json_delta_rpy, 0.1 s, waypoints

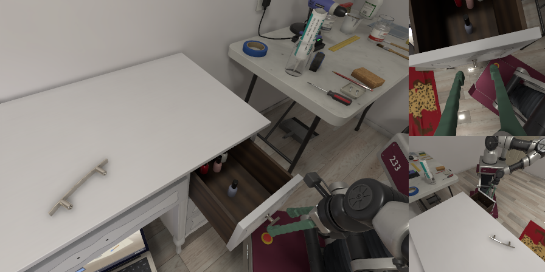R 334 13 106, 25 -25 -94, -71 -71 0, 66. Camera 562 279 671, 1 -68 -73, -99 -12 9

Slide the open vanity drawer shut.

{"arm": {"position": {"x": 2.9, "y": -3.8, "z": -12.1}}}
